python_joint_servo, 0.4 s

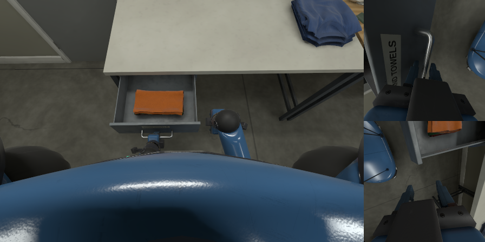R joints -22 -21 140 -8 -101 -70, 341 -140 851, 34 0 -94, 94 0 34, 59. L joints -40 -34 115 -28 -54 -39, 317 130 700, 60 0 -80, -80 0 -60, 30. Torso joints 625. Base. Head 0 69. Camera 86 0 1525, 36 0 -93, 0 -100 0
right.servo_j([-0.387, -0.366, 2.449, -0.132, -1.756, -1.228])
right.gripper.move(0.059)
left.servo_j([-0.695, -0.596, 1.999, -0.495, -0.942, -0.673])
left.gripper.move(0.030)
torso.move(0.625)
base.move(0.000, 0.000, 0.000)
head.move(-0.002, 1.201)

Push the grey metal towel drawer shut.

left.servo_j([-0.695, -0.597, 2.002, -0.494, -0.943, -0.675])
left.gripper.move(0.003)
